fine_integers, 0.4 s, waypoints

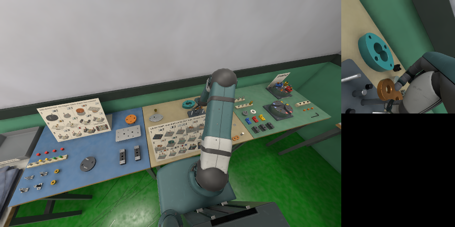R 613 -226 123, 0 -31 -95, 100 1 0, 11, tips 15 29 124, 15 64 125, 7 45 62. Base. Camera 13 158 900, 59 -12 -80, -20 -98 0
61272,-22636,12311,20430,20617,-3294,1072,1470,2906,12364,1520,6423,12463,665,4535,6221,0,0,0

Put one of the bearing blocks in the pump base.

61309,-22638,9263,20422,20613,-3282,0,1627,4360,11945,1782,5108,12055,665,4540,6217,-14,0,-5
